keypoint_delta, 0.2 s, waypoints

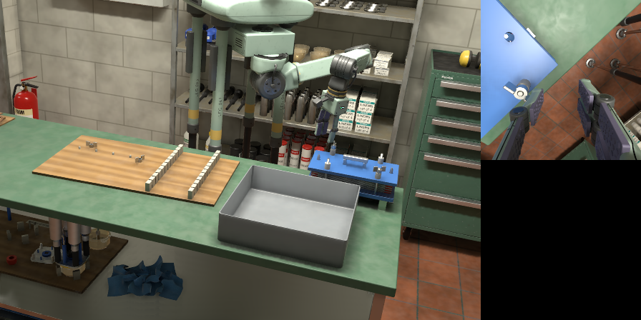R 345 709 1806, -7 99 11, -50 -13 86, 44. Base. Camera 870, 3 42 91, 100 -7 0

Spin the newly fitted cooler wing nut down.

R527501492499500501499500501 B500500500
